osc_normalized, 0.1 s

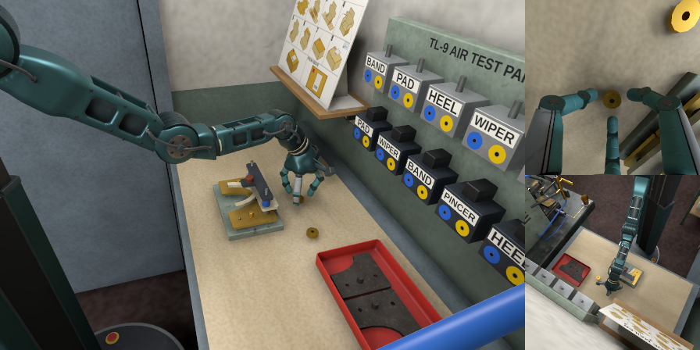R 580 308 43, 0 0 -100, -94 -35 0, 51, tips 0 -34 152, 29 17 153, -29 17 153. Base. Camera 519 -482 655, -5 82 -57, 100 7 1

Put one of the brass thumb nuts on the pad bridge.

[-0.001, -0.001, -0.026, 0.000, 0.000, 0.000, 0.30, 0.000, 0.000, 0.000, 0.000, 0.000, 0.000, 0.000, 0.000, 0.000, 0.000, 0.000, 0.000]
